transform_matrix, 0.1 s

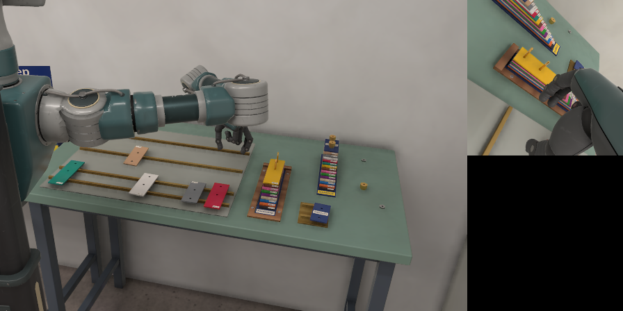R 421 -470 99, -4 -1 -100, -18 -98 1, 54, tips 15 12 124, 23 81 125, 6 82 126, -10 41 66, -22 39 59. Base. Camera -862 -474 768, 88 0 -48, 2 -100 4
matrix: 0.982 -0.183 -0.041 0.421 -0.184 -0.983 -0.007 -0.470 -0.039 0.014 -0.999 0.099; gripper: 0.054; thumb: 0.015 0.012 0.124; index: 0.023 0.081 0.125; middle: 0.006 0.082 0.126; ring: -0.010 0.041 0.066; little: -0.022 0.039 0.059
base: 0.000 0.000 0.000

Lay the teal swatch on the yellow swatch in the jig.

matrix: 0.982 -0.184 -0.037 0.417 -0.184 -0.983 -0.001 -0.415 -0.036 0.008 -0.999 0.093; little: -0.021 0.039 0.059
